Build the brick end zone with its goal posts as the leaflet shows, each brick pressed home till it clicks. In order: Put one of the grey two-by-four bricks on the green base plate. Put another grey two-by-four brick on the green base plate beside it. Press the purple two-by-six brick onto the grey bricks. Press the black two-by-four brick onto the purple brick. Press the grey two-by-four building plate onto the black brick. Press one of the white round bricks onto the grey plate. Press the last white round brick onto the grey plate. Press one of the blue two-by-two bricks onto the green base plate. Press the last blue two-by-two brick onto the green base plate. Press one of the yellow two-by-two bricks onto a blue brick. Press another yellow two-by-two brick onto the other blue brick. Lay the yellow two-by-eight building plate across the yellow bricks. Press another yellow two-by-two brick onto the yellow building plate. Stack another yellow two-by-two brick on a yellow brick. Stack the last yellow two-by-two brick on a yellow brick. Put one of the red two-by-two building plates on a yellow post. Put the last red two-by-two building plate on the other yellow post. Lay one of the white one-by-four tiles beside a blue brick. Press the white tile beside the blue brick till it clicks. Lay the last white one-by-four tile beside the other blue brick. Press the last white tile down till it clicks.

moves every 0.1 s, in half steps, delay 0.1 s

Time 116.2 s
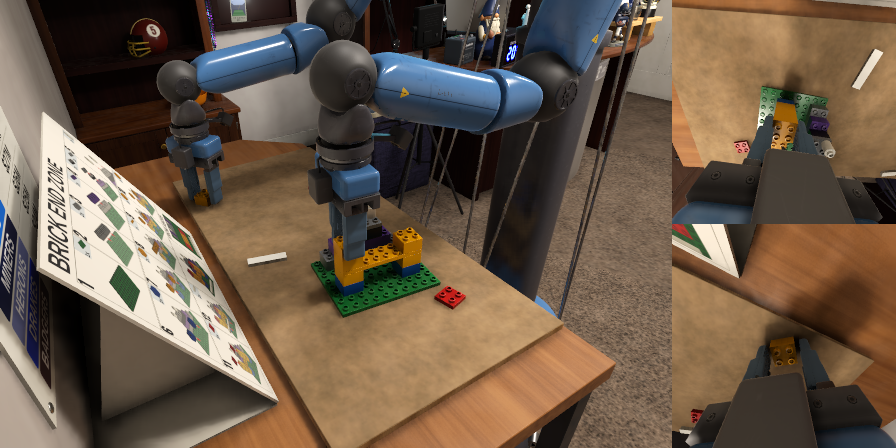C532 R431604448500600500408500540043e498528488 L502586375500600500461500592031e573543410

R500500500500500500460 L500500500500500500513
R500500500500500500460
R500498500500500500460
hold
hold
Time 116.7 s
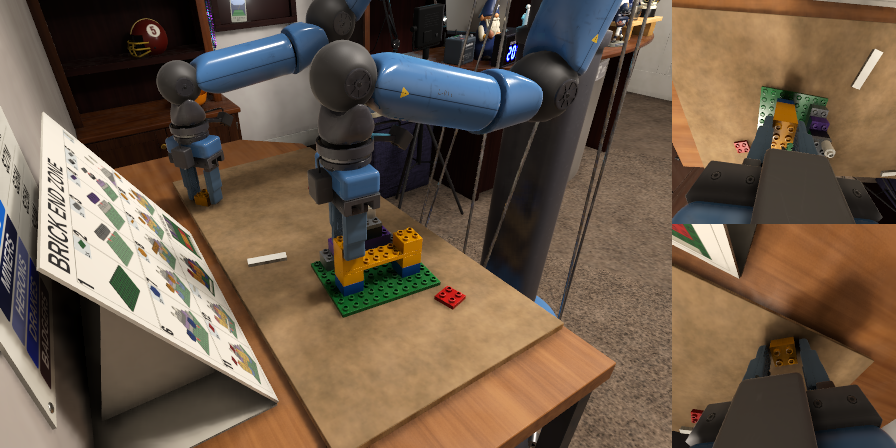C532 R431604448500600500408500540038e498528488 L502586375500600500461500592034e573543410

R502500501500500500469
hold
hold
hold
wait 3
R509480494500502500500 L500476500499500502500
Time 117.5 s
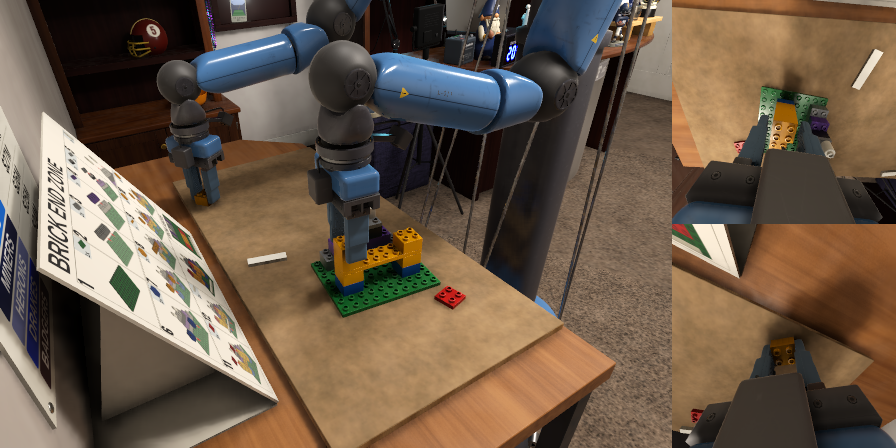C532 R431604448500600500408500540030e498528488 L502586375500600500461500592044e573543410

R519460487500506500500 L505452496498502503500
R538450473500512500500 L529444483497512505500
R558448462500516500500 L554450467495522507500
R575450452501518498500 L575470455494528505500
R580456444501520498500 L585490447494530505500
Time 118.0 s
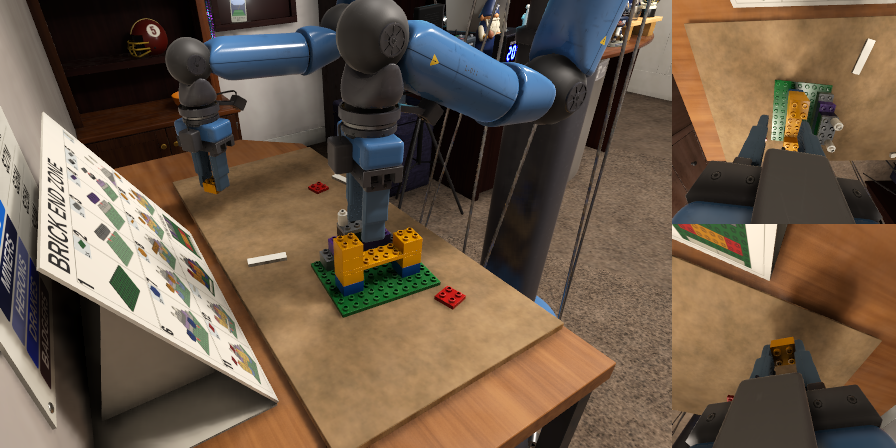C532 R441592441499600500413500549030e505533488 L510575370495600497472501596044e576544409

R583464441500520500500 L592506445496530499500
R584470442500520500500 L592514445496530495500
R583472443500520497500 L591520446499530494500
R584474442500518497500 L591522449500530493500
R586476440500518500500 L586522453503528492500
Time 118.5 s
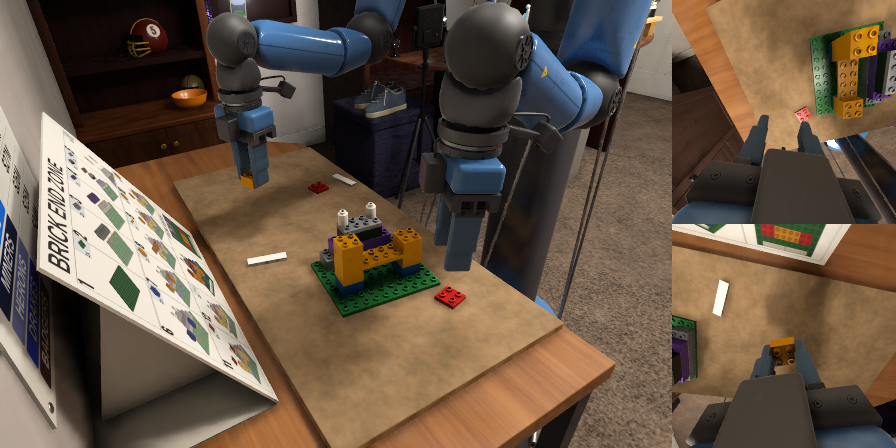C532 R464583425500600500424500564030e516537484 L535577356495600496501504600044e589547411

R587478441500520500500 L579522457506524492500
R587478441498520499500 L564522464505520493500
R586480440498520499500 L548520473502516497500
R584482442500520500500 L531514483500510497500
R586484443501520498500 L516510491
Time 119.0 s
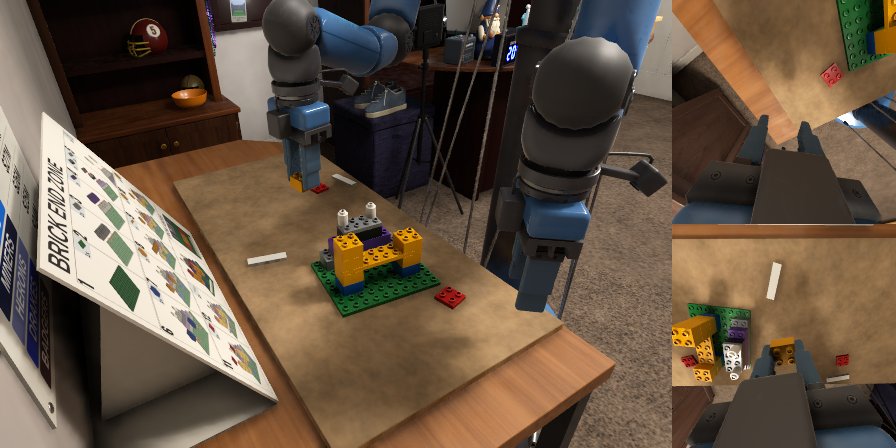C532 R488577409499600500437500578030e525537478 L553583346499600501521500598044e594547411

R586486440500518497500 L505506496
R587488439498518499500
R588494440500520500500
R586500443500520500500
R574512449498518499500
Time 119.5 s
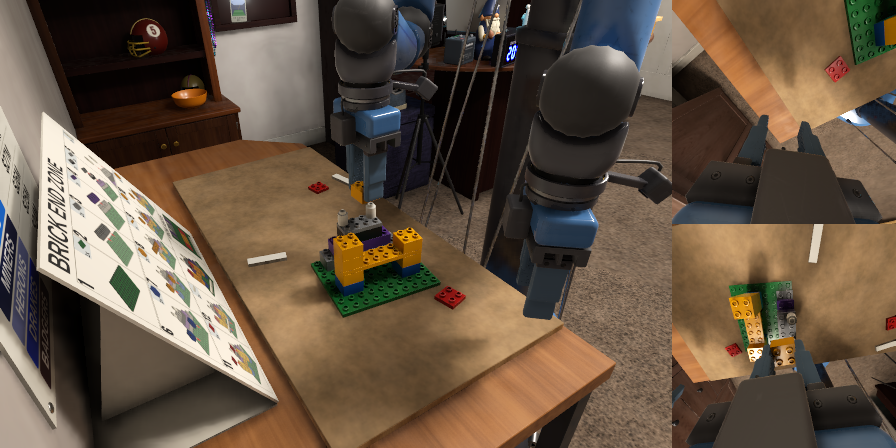C532 R512575392500600501452499588030e533533468 L554584345500600500521500598044e594547411

R559522461498514499500
R536528476498508499500
R515528489500504500500
R505522496
R501516498
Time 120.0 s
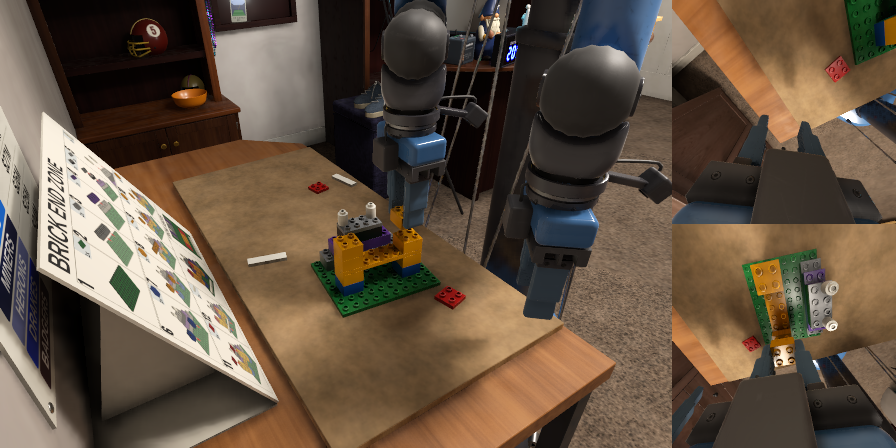C532 R523581385500600501461499592030e538530463 L554584345500600500521500598044e594547411

R500512500
R499506502
hold
hold
hold
R503506500
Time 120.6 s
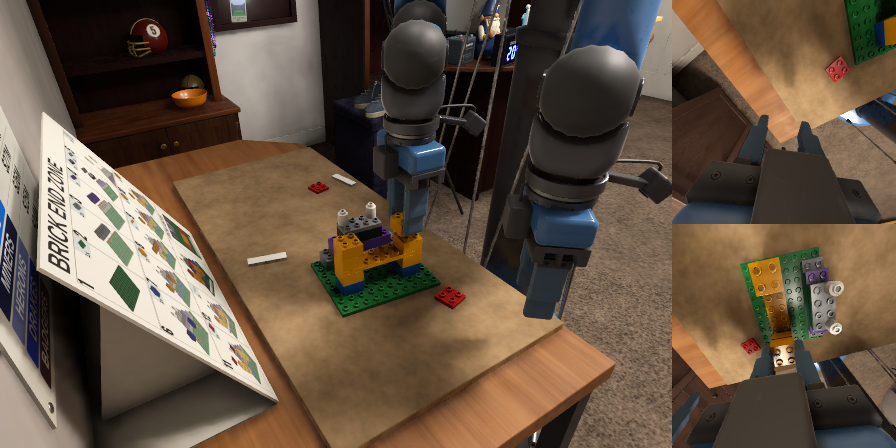C532 R523583385500600500461500592030e538530463 L554584345500600500521500598044e594547411

R507512500
R506510502
R503504502
R503502502
R503504502
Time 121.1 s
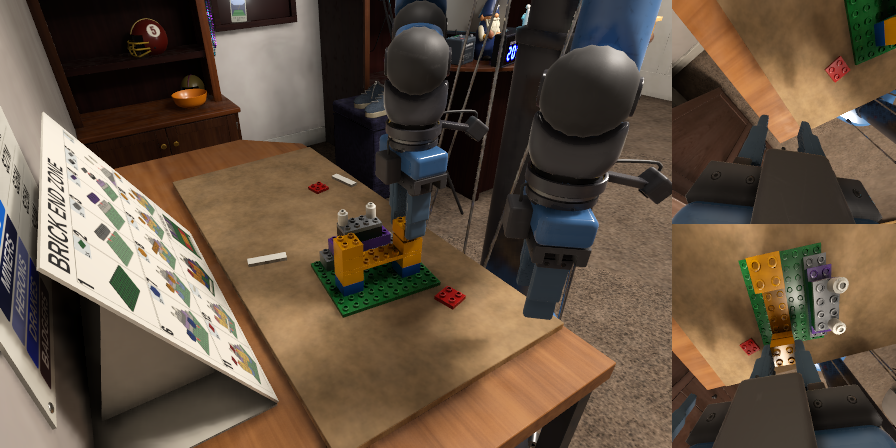C532 R524585385500600500461500592030e538530463 L554584345500600500521500598044e594547411

R502516501
R502526501
R502522501
hold
hold
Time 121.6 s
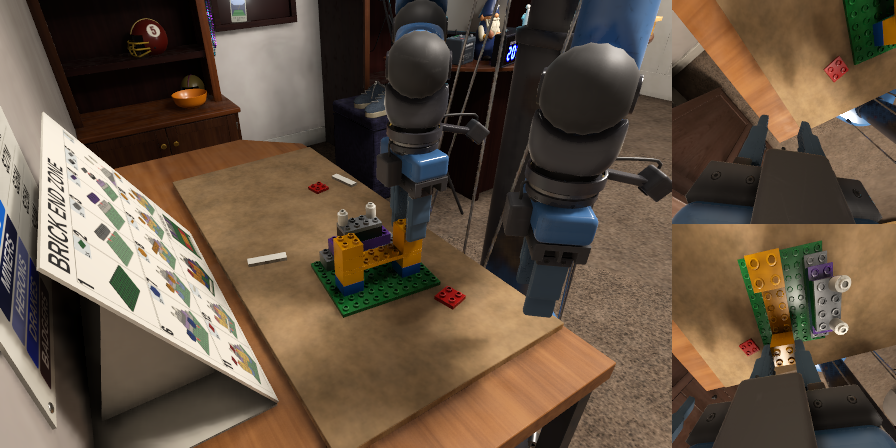C532 R524586385500600500461500592030e538530463 L554584346500600500521500598044e594547411

R500510503
R500502503500500500513
R502498501
hold
hold
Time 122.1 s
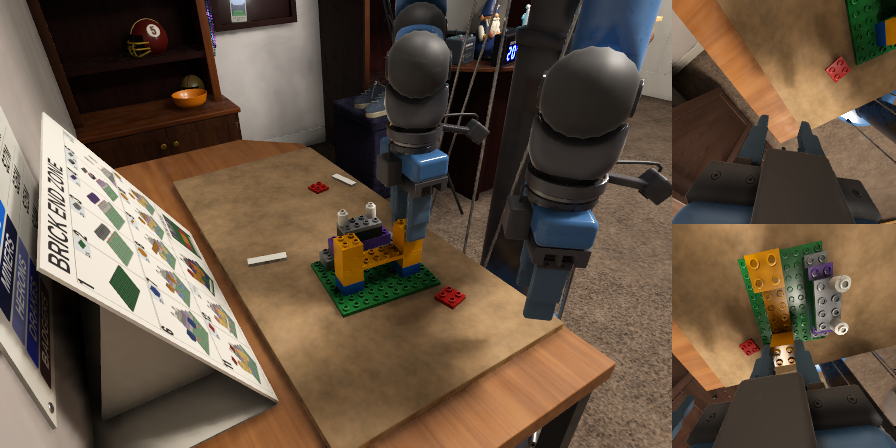C532 R524586385500600500461500592030e538531464 L554584345500600500521500598044e594547411

hold
hold
R500496500 L499500502
R500478500 L491498513500506500500
R497458505 L483494527500512500500
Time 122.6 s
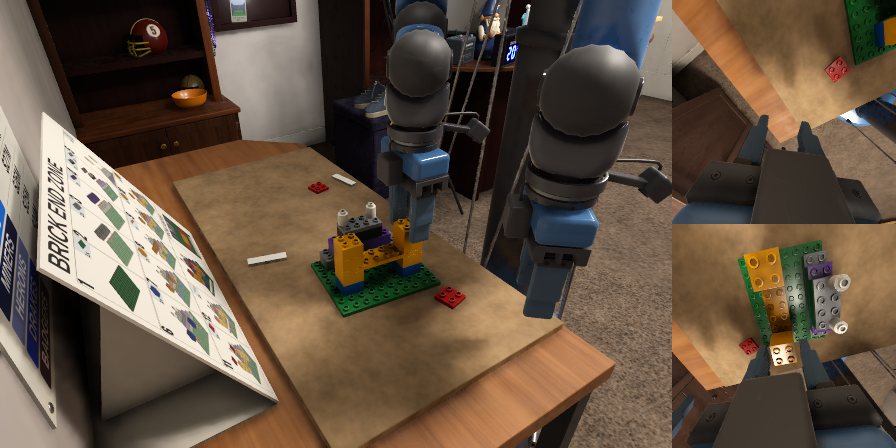C532 R525586385500600500461500592043e538531464 L554584345500600500521500598044e594547411

R485450529500498500500 L476498537500522500500
R474458555500494500500 L471506545500530500500
R462480579500492500500 L467512550500534500500
R455502593501490498500 L466516552502534501500
R450514597501488498500 L466520552502536501500
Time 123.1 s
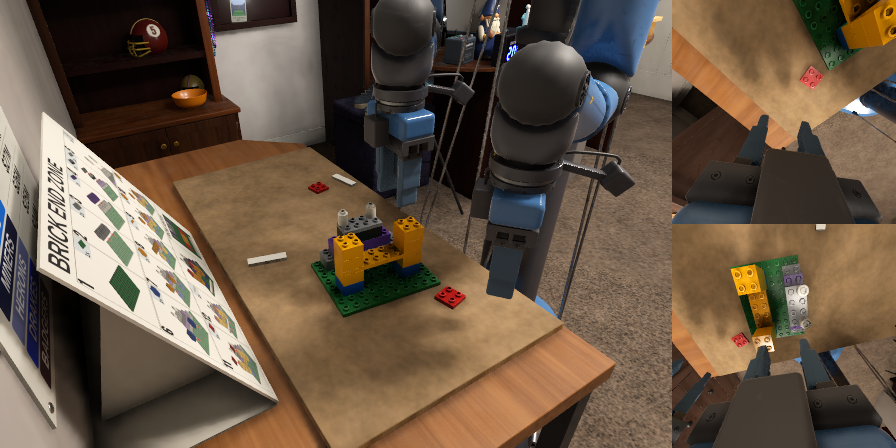C532 R519576395500600499458500591043e537536471 L547585355501600500543500591044e595548416

R451518595502488501500 L468524549500536500500
R453522596502490501500 L471528541500534500500
R453524596502490501500 L477530533502528501500
R454524594500488500500 L487530522502520501500
R454526594500488500500 L494526513499514502500
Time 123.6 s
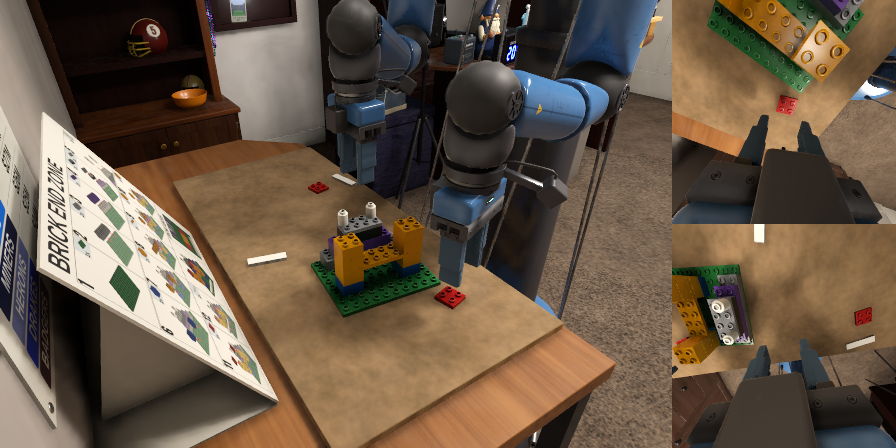C532 R506581422500600500448500586043e537544492 L539592368501600500569499573044e597548420

R455528593502490501500 L497516505
R456530591502490501500 L499508502
R458532585502490501500 L500504500
R462534576502490501500
R469534559502492501500
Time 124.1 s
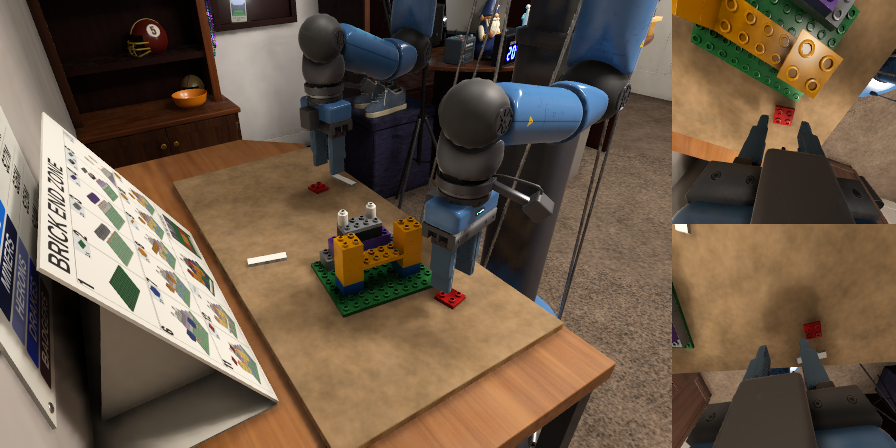C532 R494589447500600499440501580043e541548509 L538596369500600500573500568044e598548421

R479532541
R488524524500498500500
R496516509
R499508502
hold
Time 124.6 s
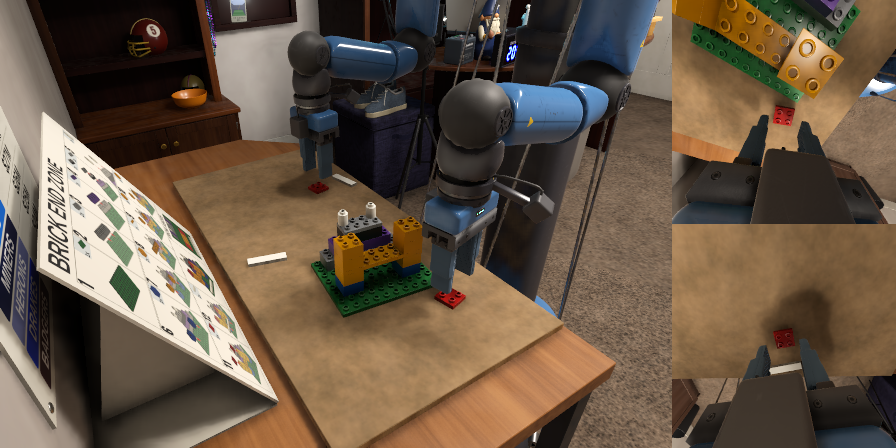C532 R488596457500600500436501577043e544548513 L538596369500600500573500568044e598548421

R500500500
hold
L500502500
L500516500
L501532498
L501534498
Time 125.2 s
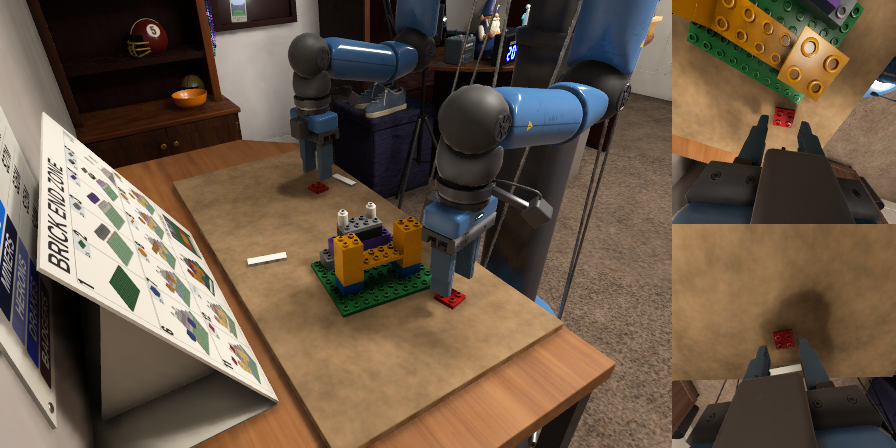C532 R488596457500600500436500577043e544548513 L538598369500600500573500568044e599548421

L500528500
L500520500
L500512500
hold
hold
